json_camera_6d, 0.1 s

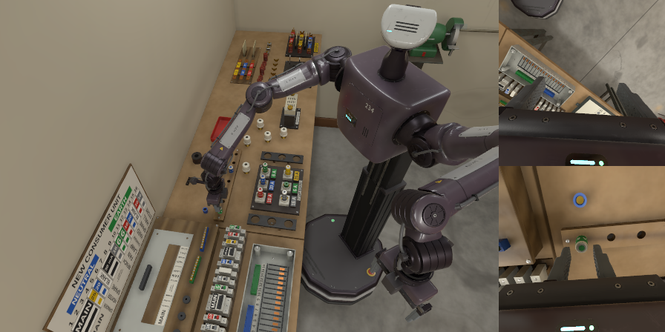R -127 163 1396, 5 63 77, 18 -77 62, 34. L 323 283 755, 5 63 77, 43 69 -59, 110. Base. Camera 1249, -5 -63 -77
{"right": {"position": [-0.127, 0.163, 1.396], "rotation": [-0.982, -0.110, 0.152, 0.182, -0.766, 0.617], "gripper": 0.034}, "left": {"position": [0.323, 0.283, 0.755], "rotation": [0.902, -0.363, 0.235, 0.429, 0.686, -0.588], "gripper": 0.110}, "base": [0.000, 0.000, 0.000]}

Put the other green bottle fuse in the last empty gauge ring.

{"right": {"position": [-0.128, 0.166, 1.400], "rotation": [-0.982, -0.110, 0.152, 0.181, -0.766, 0.617], "gripper": 0.034}, "left": {"position": [0.323, 0.284, 0.755], "rotation": [0.902, -0.362, 0.236, 0.429, 0.685, -0.589], "gripper": 0.110}, "base": [0.000, 0.000, 0.000]}
